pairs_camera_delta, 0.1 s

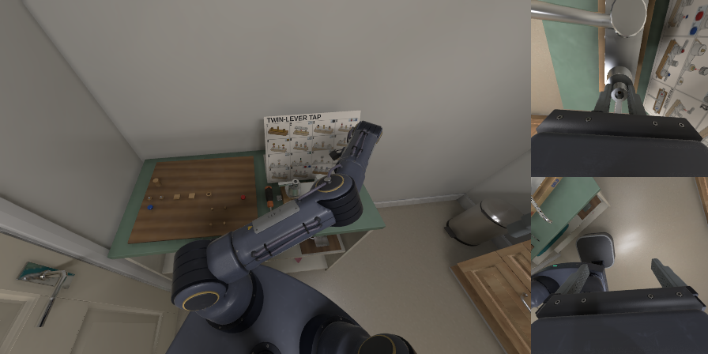R 470 106 293, 0 62 78, 90 34 -27, 110. L 321 1 773, 0 62 79, -11 -78 61, 26. Base. Head 25 52. Camera 1583, 0 -62 -78

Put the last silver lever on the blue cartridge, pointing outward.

R: position x=+0 y=+0 z=+0 rotation rx=+0.0 ry=+0.1 rz=+0.0 | L: position x=-1 y=+3 z=+3 grip=-26 | base forward=+0 left=+0 turn_left=+0.0
